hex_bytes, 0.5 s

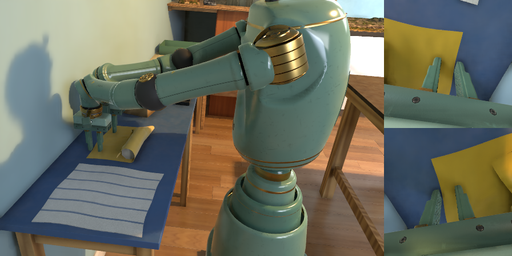R -281 541 1046, 0 100 2, 99 0 -13, 24. L -298 542 908, 0 100 0, -99 0 13, 24. Base. Camera 555, 3 44 90, 100 -6 0

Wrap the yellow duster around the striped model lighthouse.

7F488080C8147FF802F0C80478780F7F77F6801F62800800800
